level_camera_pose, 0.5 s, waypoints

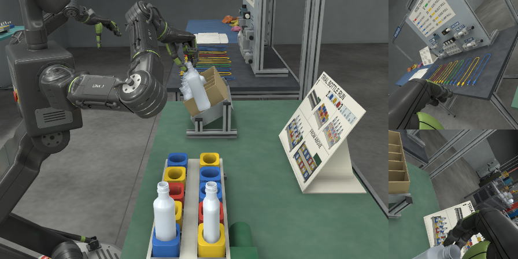R -24 300 1214, 34 94 -1, 68 -24 70, 15, tips 15 32 124, 24 61 125, 6 61 125, -10 43 56, -22 41 51. L -386 317 1785, 21 95 23, -63 31 -71, 96, tips 15 12 123, 21 -106 124, 4 -106 125, -13 -107 122, -28 -104 102. Base. Camera 654, -1 39 92, 100 2 0
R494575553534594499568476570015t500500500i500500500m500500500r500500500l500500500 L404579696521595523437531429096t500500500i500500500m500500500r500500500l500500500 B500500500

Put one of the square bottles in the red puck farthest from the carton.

R500577503517599499571489569000t502521493i498490497m500490496r500499501l501500500 L403579696521595523437531429096
